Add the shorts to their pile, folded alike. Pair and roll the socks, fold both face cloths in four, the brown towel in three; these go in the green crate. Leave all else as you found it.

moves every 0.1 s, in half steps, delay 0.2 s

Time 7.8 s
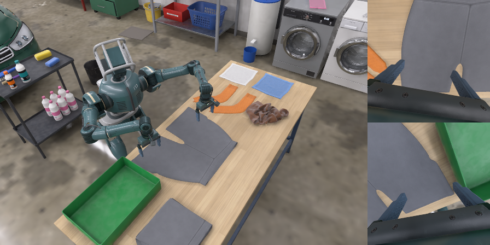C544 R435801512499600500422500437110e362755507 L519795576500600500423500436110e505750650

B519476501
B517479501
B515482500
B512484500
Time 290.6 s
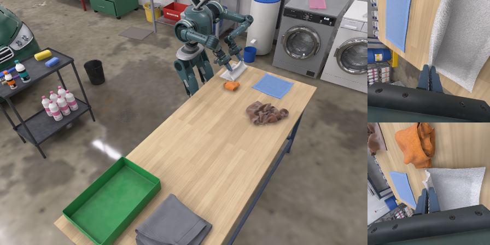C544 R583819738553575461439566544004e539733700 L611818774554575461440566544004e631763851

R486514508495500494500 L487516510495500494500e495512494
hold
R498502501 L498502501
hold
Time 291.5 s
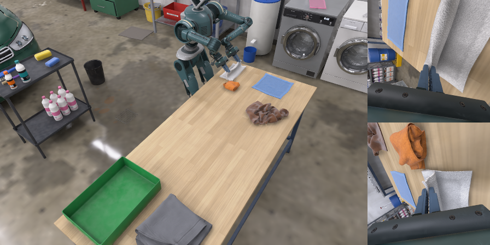C544 R579824740557571458443571542004e542739703 L608823777557571458443571542004e629767850

R484514512498502497500 L486512511498500497500
R484514512498502497500 L484516512498500497500
R484516512496500495500 L482516513498500497500
R484518512 L484516512498500497500
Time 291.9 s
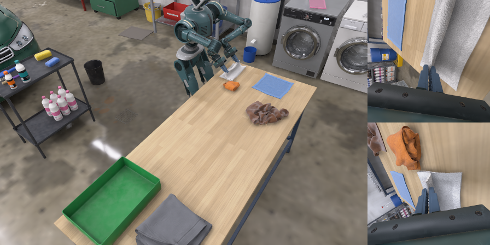C544 R576826743558569457445572541004e544743705 L605825779559569457445573541004e628770850

R486518511 L483518510
R486518511 L486520511
R487518510 L487518510
R489518508 L490516507
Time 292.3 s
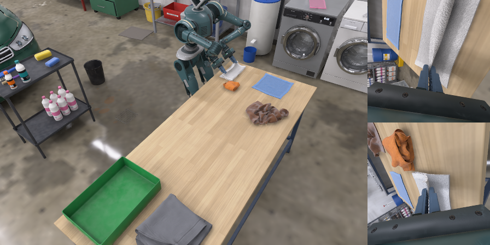C544 R572829745559567456446574540004e546749708 L601828781560567456446574540004e626774850

R491514504 L492514506
R494512505 L494512505
hold
R497504502
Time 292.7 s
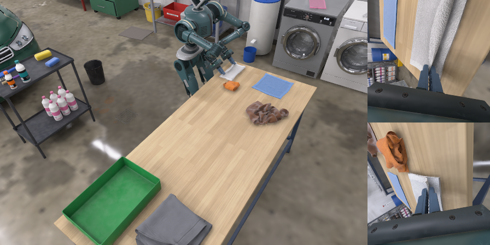C544 R570833747560567456446574540004e546753709 L599832783560567456446574540004e625777850

L498502501
hold
R498504501501500502510 L500500500500500500510
R500504500501500502504 L502498499500500500504
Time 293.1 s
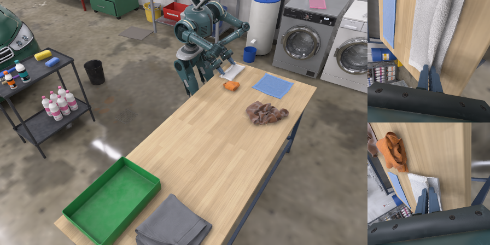C544 R570833747560566455447575540004e546754710 L598833783560567456446574540004e624777850

R500502497501500502508 L503496498501500502506
R500500497502500503500 L503496498
R502500499501500504514 L503494498501498502510
R502498499 L502494499
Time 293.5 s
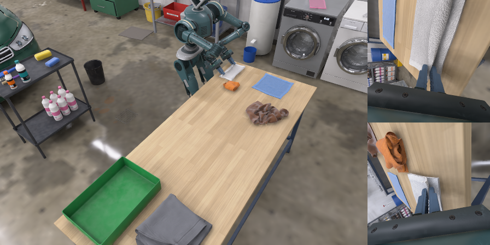C544 R570833747560567456446574540004e546754710 L598832783559568456446574540011e624777850

R500500500502498503512 L500496500501500502505
R494502502506498508500 L498496501504500505500
R491502504508500511507 L495494504507500510505e508488501
R490500507510500513500 L494494505508500511500
